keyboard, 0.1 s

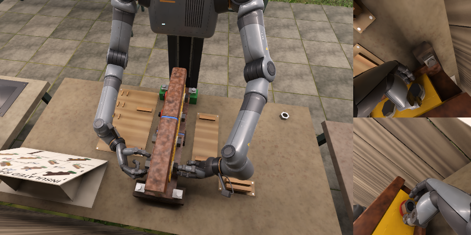R -122 680 201, 99 0 -17, -17 2 -99, 46, tips 17 16 124, 26 78 125, 6 78 124, -13 40 67. L 12 683 179, -99 1 14, -2 -100 -7, 47, tips 17 -15 123, 26 -78 125, 6 -78 125, -13 -41 66. Base. Camera 795, 0 86 51, 100 0 0

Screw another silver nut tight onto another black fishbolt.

R> d1 k3 j1 L> w1 i3 x1 middle 0 -1 1
